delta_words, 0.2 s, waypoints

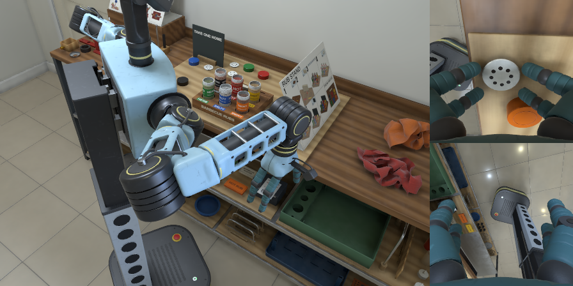R 159 652 556, 0 100 0, -73 0 -69, 112, tips 19 -66 131, 19 66 131, -19 66 131, -19 -66 131. L -284 944 1427, 0 100 0, 55 0 83, 44, tips 18 30 114, 19 -30 114, -19 -30 114, -19 30 114. Base. Camera 966, 1 67 74, 100 -2 0

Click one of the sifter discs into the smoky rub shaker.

Rt500500500i500500500m500500500r500500500 L right 1 away 1 open 1t500500500i500500500m500500500r500500500 B500500500
